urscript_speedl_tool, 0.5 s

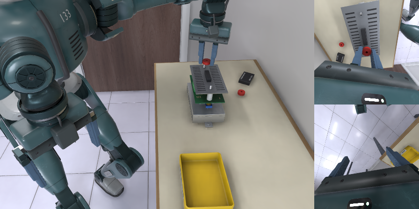R -178 379 279, 0 100 0, 67 0 74, 110. L 143 405 663, 0 100 -1, -94 0 35, 25. Base. Camera 1325, -2 66 75, 100 3 0

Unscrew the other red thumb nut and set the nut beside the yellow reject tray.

speedl(in_tool([0.000, 0.000, 0.000, 0.00, 0.00, 0.00]), a=5) # right
rq_move(0) # right
speedl(in_tool([0.257, -0.117, 0.009, -0.01, 0.00, 1.70]), a=5) # left
rq_move(216) # left
set_base([0.000, 0.000, 0.000])
